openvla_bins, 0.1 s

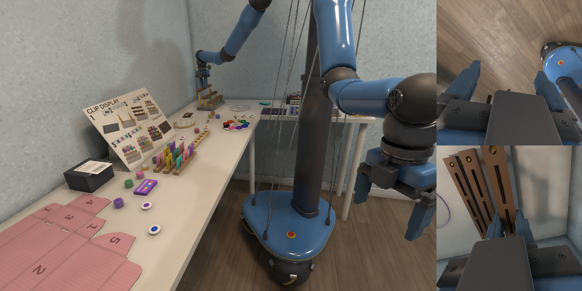R -107 -442 1708, 7 90 43, -91 -11 39, 23. L 322 130 437, 7 90 43, -34 -38 86, 94. Base. Camera 473, -7 -90 -43

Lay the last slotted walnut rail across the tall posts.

128 130 129 128 128 128 33 128 128 128 128 128 128 255 128 128 128
